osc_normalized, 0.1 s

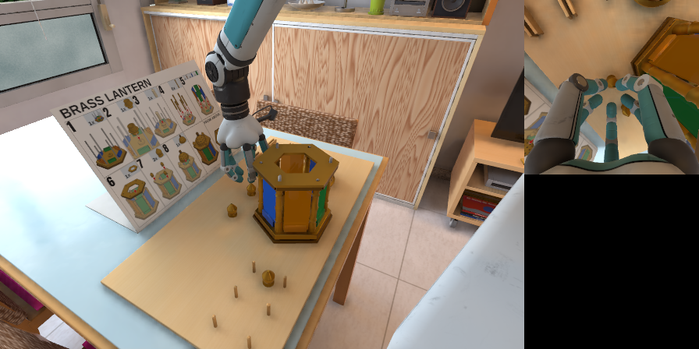R 627 -22 73, -13 -6 -99, -55 84 2, 31, tips 0 -24 147, 22 -7 146, 14 19 147, -14 19 146, -22 -7 146. Camera 146 329 488, 63 -52 -58, -64 -77 -1

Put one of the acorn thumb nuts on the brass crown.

[-0.003, 0.000, -0.019, 0.000, 0.000, 0.000, 0.60, 0.000, 0.000, 0.000, 0.000, 0.000, 0.000, 0.000, 0.000, 0.000, 0.000, 0.000, 0.000, 0.000, 0.000, 0.000]
